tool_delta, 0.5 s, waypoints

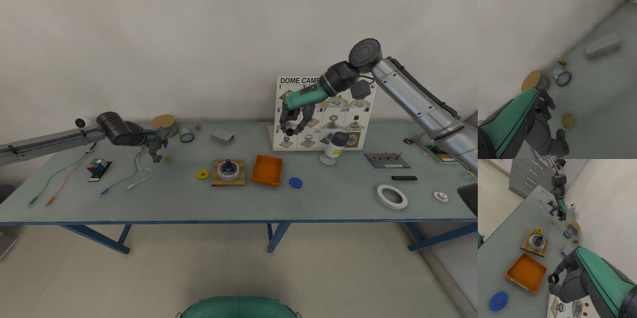R 156 295 390, -1 100 0, -97 -1 25, 8, tips 15 31 125, 15 62 126, 7 45 63, -10 42 56, -22 41 51. L -283 428 421, -1 100 1, -1 1 -100, 27, tips 16 -17 107, 16 -75 107, 6 -44 75, -10 -40 66, -21 -39 60. Base. Head 0 32. Camera 1176, 0 74 68, 100 0 0

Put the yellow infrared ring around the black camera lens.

R500500500500500500492t501512497i502489497m500500500r501499500l500500500 L500500503500500499497t500498500i500501500m500500499r500500501l500500500 B500500500 E502502
